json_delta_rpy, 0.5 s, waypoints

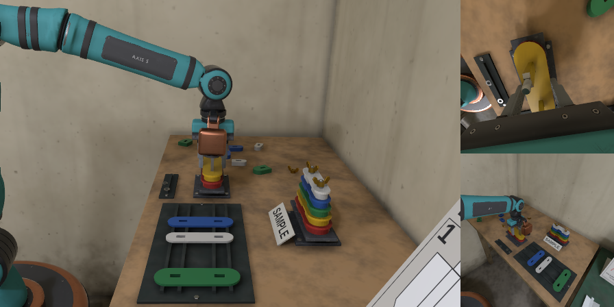R 621 240 73, 0 0 -100, 98 21 0, 52. Camera 830 -779 465, -15 93 -33, 99 17 3

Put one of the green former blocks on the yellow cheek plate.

{"arm": {"position": {"x": -0.8, "y": -0.1, "z": 2.5}, "rotation": {"roll": 0.0, "pitch": 0.1, "yaw": 0.0}, "grip": 0.61}}
